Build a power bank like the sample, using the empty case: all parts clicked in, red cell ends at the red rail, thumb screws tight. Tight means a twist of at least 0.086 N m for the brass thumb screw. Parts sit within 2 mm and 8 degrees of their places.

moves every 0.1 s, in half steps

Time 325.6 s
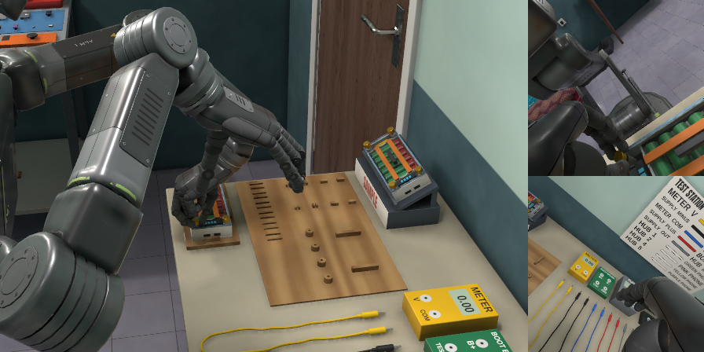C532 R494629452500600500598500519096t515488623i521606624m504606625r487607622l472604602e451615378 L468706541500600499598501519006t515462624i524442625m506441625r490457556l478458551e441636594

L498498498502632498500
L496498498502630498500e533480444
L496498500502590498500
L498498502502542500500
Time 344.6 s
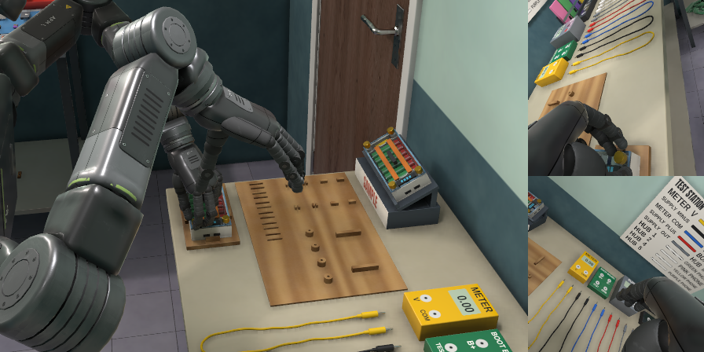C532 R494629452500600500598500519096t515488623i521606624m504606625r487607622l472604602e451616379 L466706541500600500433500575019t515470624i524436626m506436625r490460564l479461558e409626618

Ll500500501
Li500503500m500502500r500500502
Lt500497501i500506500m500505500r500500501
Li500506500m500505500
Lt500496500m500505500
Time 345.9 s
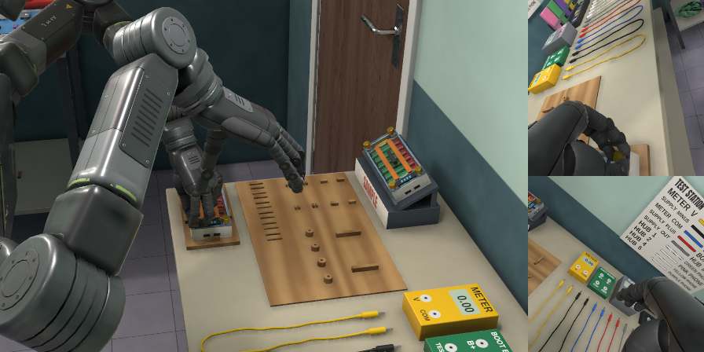C532 R493629452500600500598500519096t515488623i521606624m504606625r487607622l472604602e452616379 L466706541499600501443499582000t516460622i525449623m504442625r490460561l479460555e410627618

L502496502500572500500t502478490i496507497m502513494l500499498
L502496498498576500500t502480491i498503499r500499497l500499498
L502498496498580500500t501484493m502513494l500499498
L500498494498580500500t501487495i498503499m501513495
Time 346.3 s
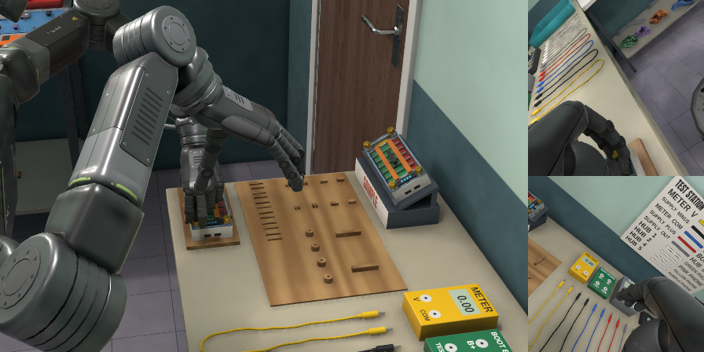C532 R493629452500600500598500519096t515488623i521606624m504606625r487607622l472604602e452616379 L466706543500600501488500599000t516457622i523451623m504440625r490459557l479459552e413635618

L500498492500582500500t501489496m501512496r500499499l500499499
L498498492500582502500t501491497i499502500m502510496e563510461
L498498492500582502500t501494498i499501500m502509497r499499499e563504457
L496498492500570502500t499498499i499500500m502506497r499499499e555502461
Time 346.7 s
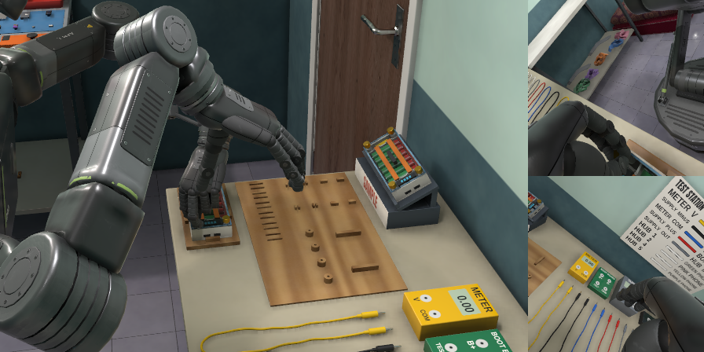C532 R494629452500600500598500519096t515488623i521606624m504606625r487607622l472604602e451616379 L467706542500600500540500592000t517457622i524450624m504442626r490458556l478458551e424638611

L494500492500542500500t499500500i499500500m502505498
Lt498501500i499499500m502503498r500499501
Lt498502501m502502499r500500502l501501502
L492498494502502502500i499499501r500501503
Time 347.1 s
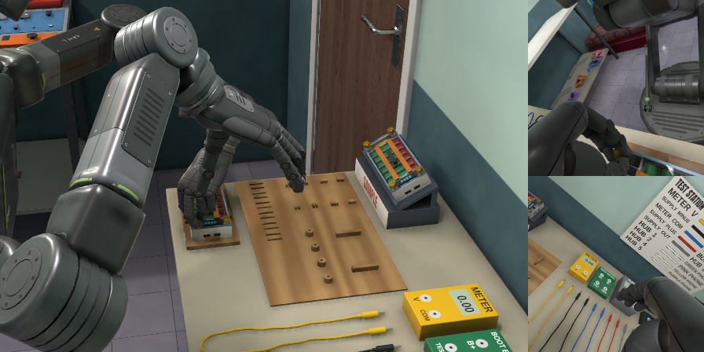C532 R494629452500600500598500519096t515488623i521606624m504606625r487607622l472604602e451616379 L468706542501600500556500583000t516459623i525449624m504443625r490457557l478458551e427638609

Li499496501r500501503l501501503
Lt499503501i500495501m502500500r500502508l501502507
Li499496500
Li499495501
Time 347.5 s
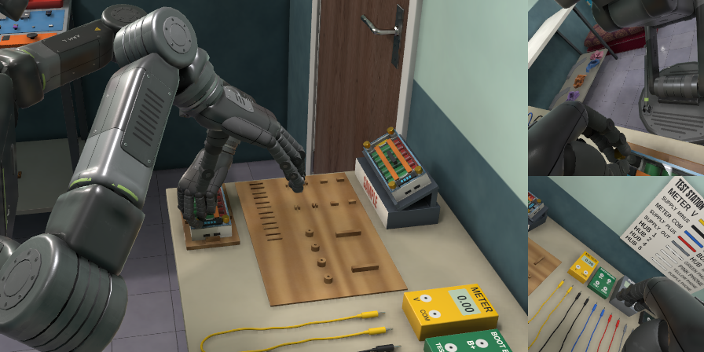C532 R494629452500600500598500519096t515488623i521606624m504606625r487607622l472604602e451616379 L468706542500600500556499583003t515462624i525447624m504443625r490460565l479461559e428638608

Lt500502500i498493501m502499499l500500501
L492498494500496500500t500508500i498487501m503493499
L492498492500488500500i498485501m503491499
L490498492500452500500t500507500i498486501m503492500
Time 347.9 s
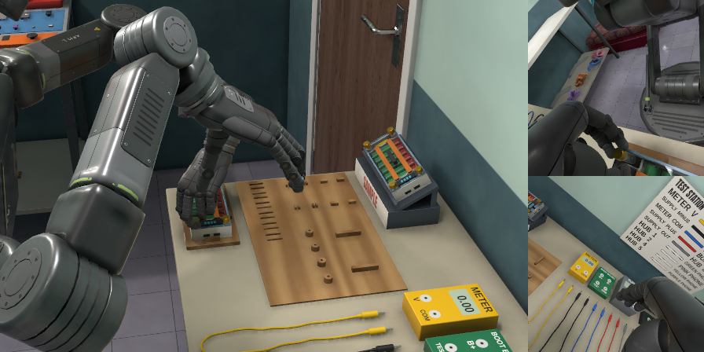C532 R494629452500600500598500519096t515488623i521606624m504606625r487607622l472604602e451616379 L467706542500600500554500584017t515468624i524436625m506437625r490460566l479461560e427638609

L494498498502408500500t500503500i498496500m502497500e433490545
L496498502500386500500t500501500i500503500m500501501
L498498502498388498500t500499500i501506500e427472539
L498498500498406498500m499502500e446464525
